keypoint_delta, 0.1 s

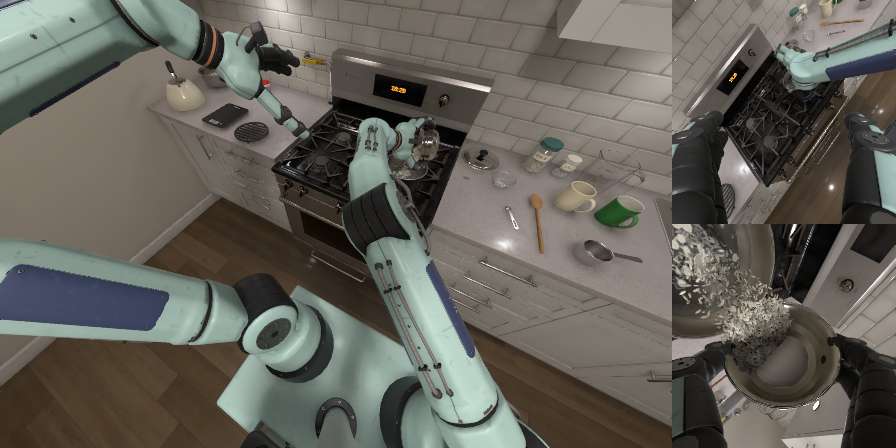R 319 493 698, 77 42 48, 4 -78 62, 113, tips 0 -71 177, 15 67 178, -15 63 178. L -92 252 533, 62 64 46, 23 42 -88, 152, tips 0 92 177, 15 -91 178, -15 -91 178. Camera 706, 0 82 58, 100 0 0

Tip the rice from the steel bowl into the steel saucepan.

R491505501515474507499499491t500521501i500479500m500480500 L500500500
